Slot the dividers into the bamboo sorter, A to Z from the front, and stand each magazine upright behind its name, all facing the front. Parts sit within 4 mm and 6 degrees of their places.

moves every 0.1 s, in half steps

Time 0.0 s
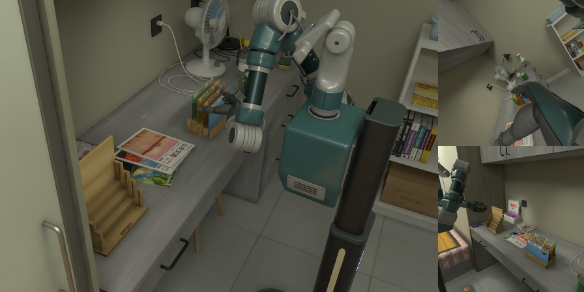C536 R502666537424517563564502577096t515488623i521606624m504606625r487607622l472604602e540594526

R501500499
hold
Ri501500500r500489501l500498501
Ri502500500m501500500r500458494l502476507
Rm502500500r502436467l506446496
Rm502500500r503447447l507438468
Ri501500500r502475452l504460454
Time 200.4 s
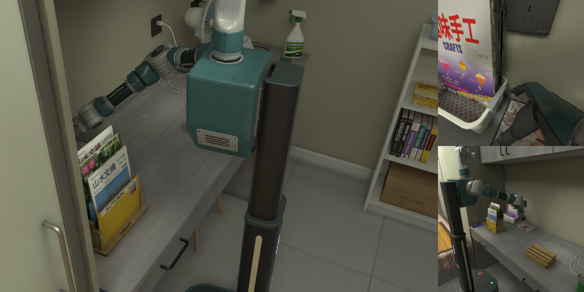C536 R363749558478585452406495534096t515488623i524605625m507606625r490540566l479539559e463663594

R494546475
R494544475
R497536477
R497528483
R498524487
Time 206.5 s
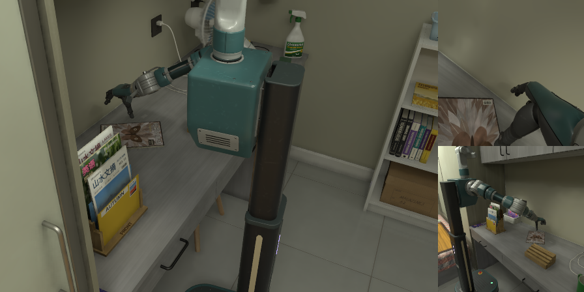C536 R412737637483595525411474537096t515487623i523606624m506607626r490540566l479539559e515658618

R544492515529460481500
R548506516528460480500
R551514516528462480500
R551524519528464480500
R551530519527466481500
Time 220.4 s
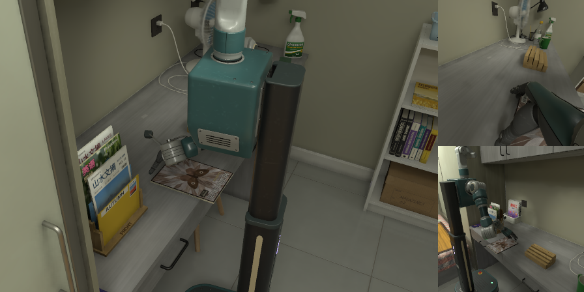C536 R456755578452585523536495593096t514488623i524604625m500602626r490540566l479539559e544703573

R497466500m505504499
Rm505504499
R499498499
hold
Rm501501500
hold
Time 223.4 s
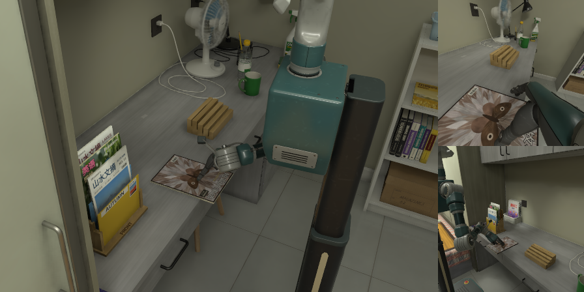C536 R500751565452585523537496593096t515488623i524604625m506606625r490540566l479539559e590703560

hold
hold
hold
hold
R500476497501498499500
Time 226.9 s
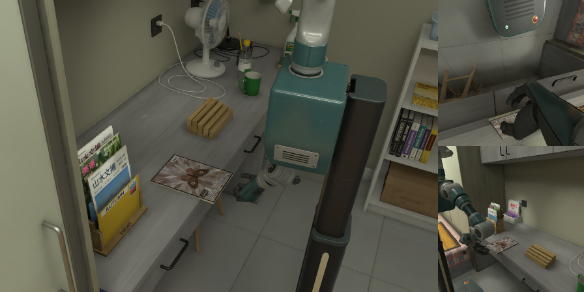C536 R531759555446528579479587455034t515520625i524568625m506569625r490540566l479539559e577680592

R504518479538432476500t500501500i501500500m500499500
R503518477538434478500t500501500i501500500
R500516480535438481500t500507499i500499500m500499500r500500499
R494514486530448484500t500503500i499500500m500501500r500500501
R486510492524458487500t500503500i499499500m500499500r500501500
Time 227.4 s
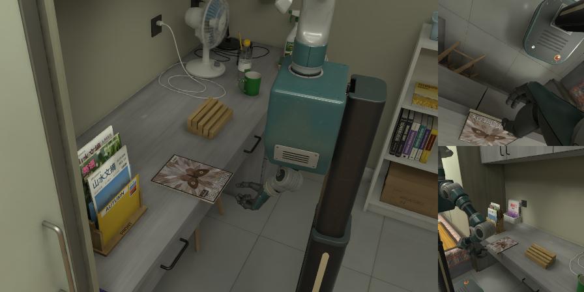C536 R531763549415520548514598483027t515525624i524567625m506567625r490540566l479539559e574682591

R469506503515476493500i500501500m500501500r500500501
R461502512506490497500
R469498512e483490512
hold
hold
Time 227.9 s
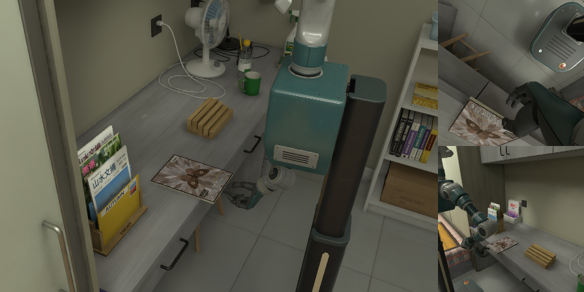C536 R524764550410520539519598491028t515526624i524568625m506568625r490540566l479539559e570681593

hold
hold
hold
hold
R486498503501498499500
R472498506503498500500t500503500i500497500m500498500
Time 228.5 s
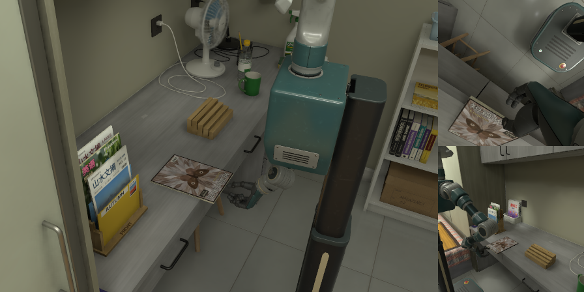C536 R522764551410521539519598492028t515526624i524568625m506568625r490540566l479539559e570681593

R463498512i500499500m500499500
R468500510t500507498i499497499m500497499r500500498l500500499
R472498512t500503500i500497500m500496500r500500499l500500501
R475498509t500503500i500498500m500499500l500499500
R483498506t500498501i500500501m500500501r500500501l500500501
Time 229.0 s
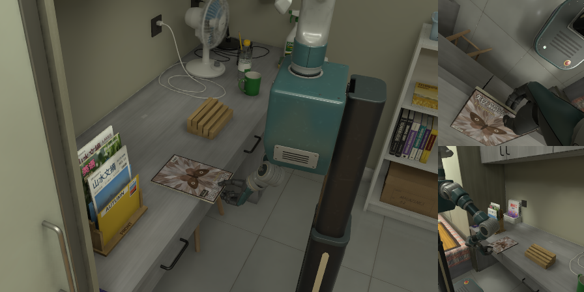C536 R515763554410520539519598493018t515531624i524564625m506565625r490540565l479539560e567680594

Rt500501500i500499500m500499500
Rt500506498i500497499m500496499r500500499l500501499
Rt500503500i500496500m500496500r500501500l501500500
Rt500503500i500496500m500496500
Rm500496501r500500501
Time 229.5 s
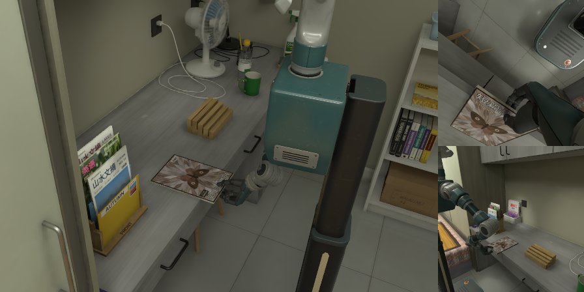C536 R514763554410520539519598493012t515534624i524561625m506561625r490541566l479539560e567679594

Rt500502500i500495500m500495500
Rt500503500m500495500
Ri500495500m500495500
Rt500498500i500495500m500495500
Rt500498500i500495500m500497500
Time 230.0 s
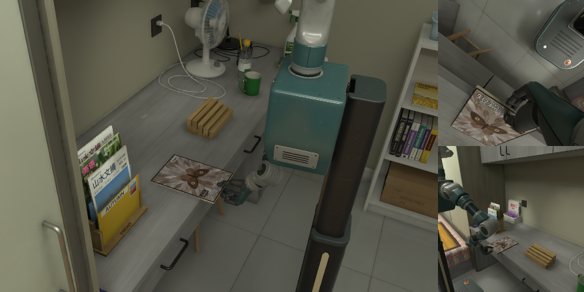C536 R514763554410520539519598493005t515534624i524555626m506554626r490540566l479539560e567679594

Rt500501500i500499500m500498499
Rt500508498i499498498m500497498r500500499l500500499
Rt501513497i499496498m499495497r500500497l500500497
Rt501513496i498494497m499494496
Rm499493496r500500497
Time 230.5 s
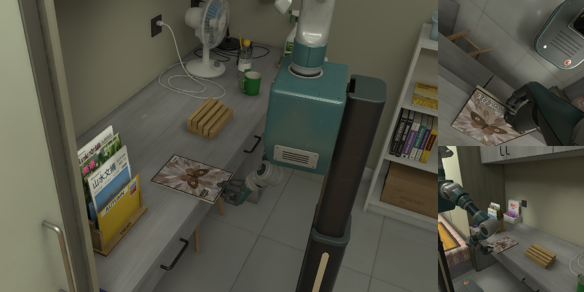C536 R514763554410520539519598493002t515537624i523554625m506554625r490540563l479539557e567679594

Ri498493497r500500497l501500497
hold
Rr500500497
Rr500500497l500500498
hold
Ri499494498m500493497r500501497l500500498
hold
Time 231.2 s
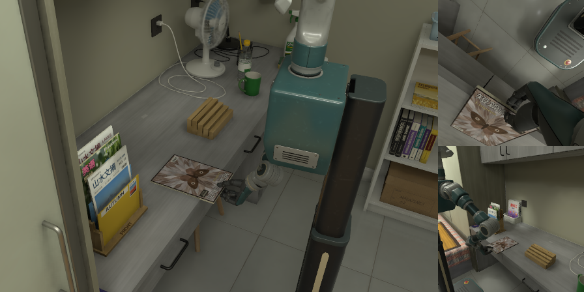C536 R514763554410520539519598493002t515537624i523554625m506554625r491540558l479539553e567679594

R500494497499500499500
R499488499499500496500r499501499l500501499
R494472500497500492500
R489456503494498489500
R483436506491498483500r500501499l500501499
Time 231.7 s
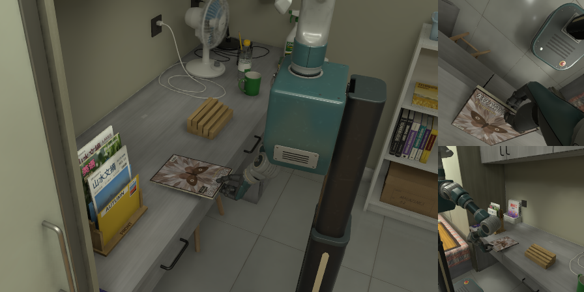C536 R513757554411527538525596489002t515537624i523554625m507554625r490541557l479540552e567675597

R475416509491500477500
R466400512488500472500
R458392515485500469500
R448390519485500469500
R439392522485500466500
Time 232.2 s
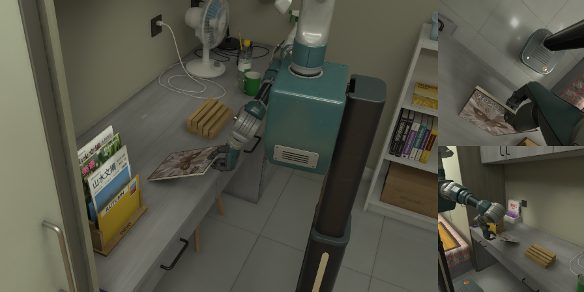C536 R504733558422553533549585479002t515537624i523554625m507554625r490542556l478541551e566657606

R432398526485504466500
R425404528484508465500
R418412529483512466500
R411420531480518463500e429476501
R407432535477526464500t501512496i500496498r499501500l500501500e418486493
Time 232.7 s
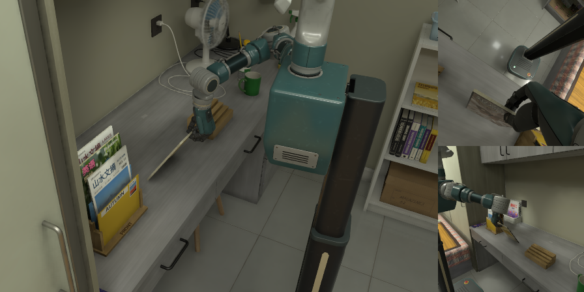C536 R485712567446579530569561462002t515536624i523553625m506553625r490542556l478541551e554647608

R403442537474532464500e411494486
R407450532471538464500e411498480
R414450531470542465500
R425448525470548471500
R439448522473552476500
